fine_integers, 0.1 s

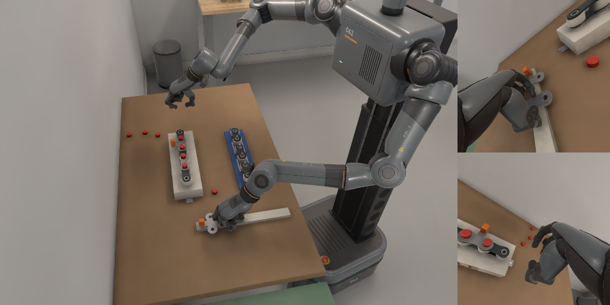R 620 -366 153, 0 -1 -100, 90 -44 0, 16, tips 17 24 107, 26 69 109, 6 44 75, -13 40 66. L 644 113 11, 0 0 -100, -100 9 0, 9, tips 17 -28 107, 25 -62 108, 6 -43 72, -13 -40 64. Base. Camera 942 764 1012, -30 -66 -69, -90 43 -2
61977,-36611,15289,26537,16633,-149,1584,1682,2399,10740,2593,6857,10917,560,4409,7467,-1307,3984,6637,64399,11296,1134,-21143,23195,7,878,1726,-2759,10688,2538,-6238,10823,560,-4335,7158,-1317,-4031,6401,0,0,0

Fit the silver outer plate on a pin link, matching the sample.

61982,-36609,15294,26536,16633,-148,1604,1688,2379,10741,2651,6906,10916,560,4414,7452,-1332,4010,6588,64379,11228,1580,-21140,23193,0,564,1811,-2961,10622,2542,-5992,10730,560,-4348,7002,-1315,-4075,6199,-12,-2,-1
